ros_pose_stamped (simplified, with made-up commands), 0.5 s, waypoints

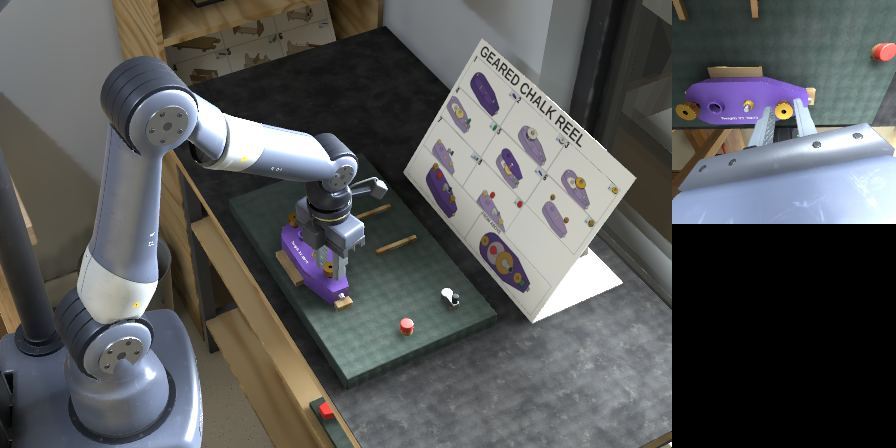R 416 141 88, 1 0 -100, 53 -85 0, 30. Base. Camera 206 -934 1273, 14 69 -71, 98 -20 0
pose: {position: {x: 0.4160, y: 0.1409, z: 0.0882}, orientation: {x: 0.962, y: 0.274, z: 0.003, w: 0.000}}
gripper: {position: 0.0296}
base: {forward: 0.0000, left: 0.0000, turn_left: 0.000}

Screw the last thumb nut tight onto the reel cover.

pose: {position: {x: 0.4170, y: 0.1413, z: 0.0879}, orientation: {x: 0.810, y: 0.586, z: 0.002, w: -0.001}}
gripper: {position: 0.0106}
